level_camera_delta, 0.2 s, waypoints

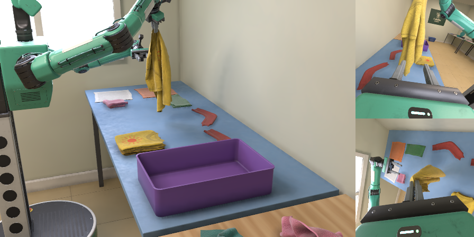R -119 224 1954, 3 83 55, 69 38 -61, 3. L -202 416 2170, 32 18 -93, -95 0 -32, 50. Base. Camera 740, -1 34 94, 100 2 0

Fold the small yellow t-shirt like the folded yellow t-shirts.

R499501501498487488499 L500500497499500500500 B500500500
